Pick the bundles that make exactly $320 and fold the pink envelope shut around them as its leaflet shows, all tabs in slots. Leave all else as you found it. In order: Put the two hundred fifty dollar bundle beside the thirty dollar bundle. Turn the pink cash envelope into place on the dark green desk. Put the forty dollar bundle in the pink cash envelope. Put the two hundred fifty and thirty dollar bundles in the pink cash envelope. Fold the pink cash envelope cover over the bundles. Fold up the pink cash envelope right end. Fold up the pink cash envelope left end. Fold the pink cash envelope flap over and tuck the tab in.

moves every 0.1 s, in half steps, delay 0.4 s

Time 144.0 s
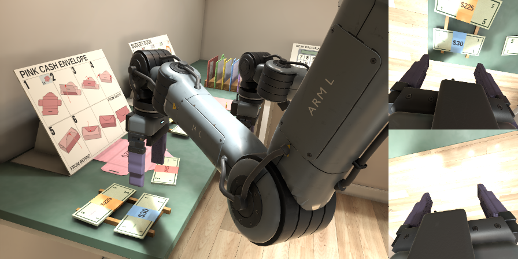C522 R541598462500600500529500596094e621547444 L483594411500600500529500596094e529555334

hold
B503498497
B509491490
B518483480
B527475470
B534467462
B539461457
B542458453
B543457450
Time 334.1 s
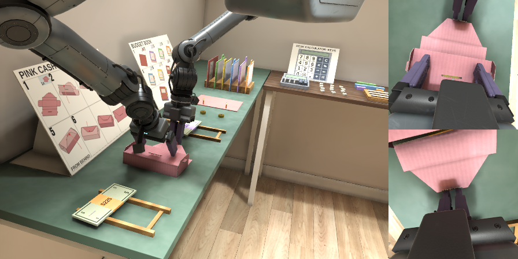C522 R494623514494598483406500535012e547509557 L483615486520581555594500465092e431518395

R490502471495500502500
R491504472505500498500e471504486
R491506473513500495500
R494508480517500493500
R497506488512500494500
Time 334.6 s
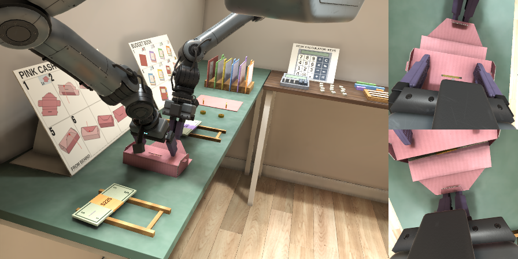C522 R492620509488594468406500535012e553509559 L483615486520581555594500465092e431518395

hold
hold
hold
hold
R501510498512500497500
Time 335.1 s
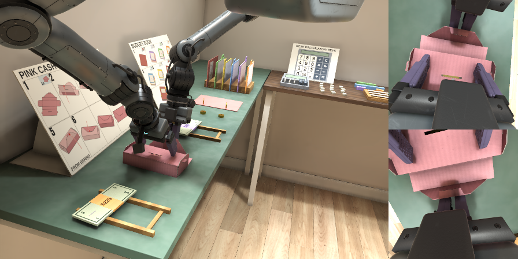C522 R490621504492597477406500535012e545510555 L483615486520581555594500465092e431517395

R501520498524500492500
R499520497528500489500
R499516497527500491500
R500510496519500493500
R500504491
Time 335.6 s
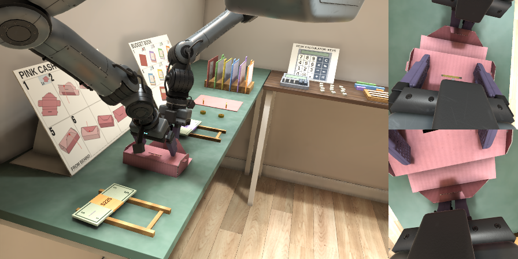C522 R490623504493598484406500535012e543511554 L483615486520581555594500465092e431517395

R498502490496500500500
R498498490487500505500
R498494490480500508500
R498494490476500508500
R498492490476500508500
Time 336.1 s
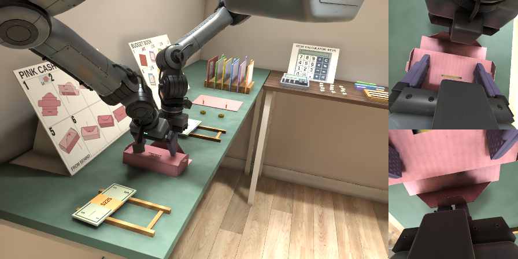C522 R490626504500600500406500535012e533513546 L483615486520581555594500465092e431517395

R497490488478500509500
R497488488480500508500
R496488485484500506500
R496488485489500504500
R495490482e499496502
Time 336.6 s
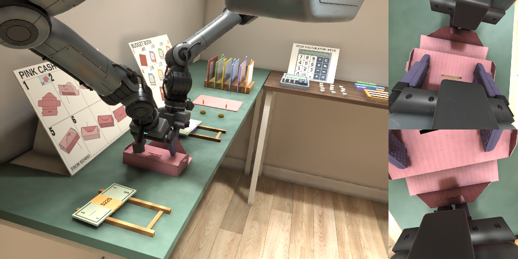C522 R489624503493598482406500535012e542513552 L483615486520581555594500465092e431517395

R494492480e490494497
R494494480500500500500
R496498485
hold
R502502496
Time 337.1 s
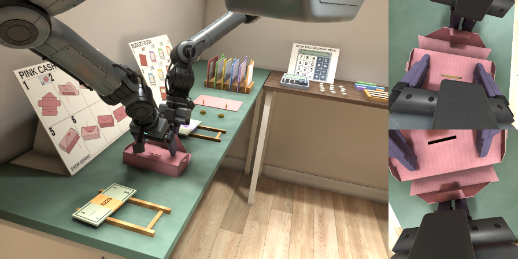C522 R489621501489596473406500535012e546512555 L483615486520581555594500465092e431517395

hold
R502502496501500498500
R500500491506500496500
R496498485513500495500
R496498480516498494500
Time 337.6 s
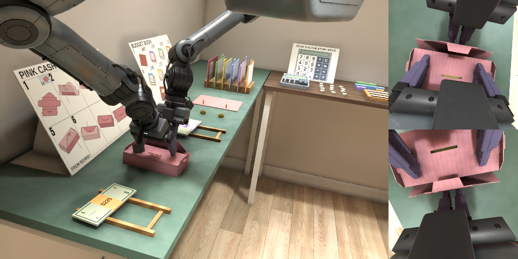C522 R488620498489596473406500535012e544511554 L483615486520581555594500465092e431517395

R496498485513500495500
R504502511504500497500
R514504540495500502524 L499518497
R522504557492502503500 L500508496
R524504556490506502500 L501496489
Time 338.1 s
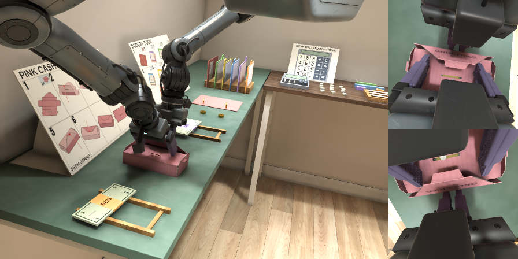C522 R487620495493598482406500535012e539511551 L483615486520581555594500465092e431517395

R514502536486528493500 L496492476
R507500517482554482500e525506508 L491494469
R502498505480564477500 L488500470
R504496502480564477500 L492506480
R504496502479564479500 L498512490
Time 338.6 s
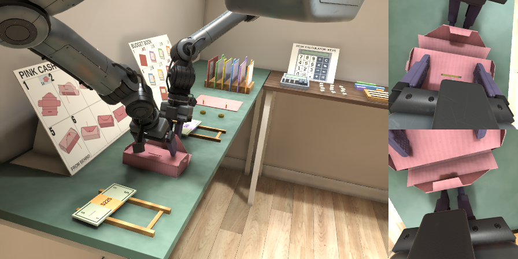C522 R491621507492597477408502540027e546510556 L483614484520582554594500465092e431517394

R504496502479564479500 L501514498
R500496500480564477500 L502512501
R501498503480564477500e526514501
R501496503479564479500
R501496503479562479500
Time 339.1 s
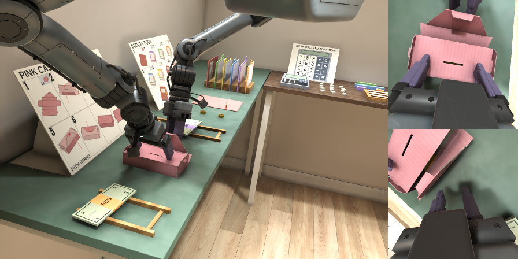C522 R492619508493592462450529581036e554514557 L480615479520582554594500465092e430516388

R500496500481556480500
R499496502484548483500
R499498502491528491500
hold
hold
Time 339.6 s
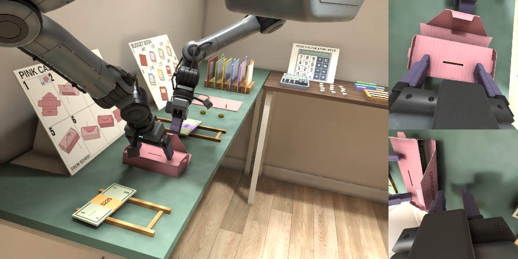C522 R492618508486586451512551585036e563518557 L480615479520581554594500465092e430516388

R502500501500500500500
hold
R502500496
R496502480497500501500
R489502462495500502500
R486502451
R482500449497500501500
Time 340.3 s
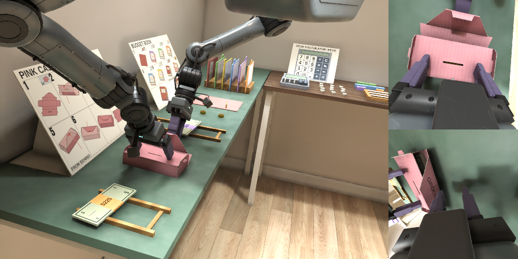C522 R491618508482584449530554579036e567520557 L480615479520581554594500465092e430516388

R483498452
R485494457503500499500e477504491
R487492463508500497500
R489492468512498497500
R492496474511498496500
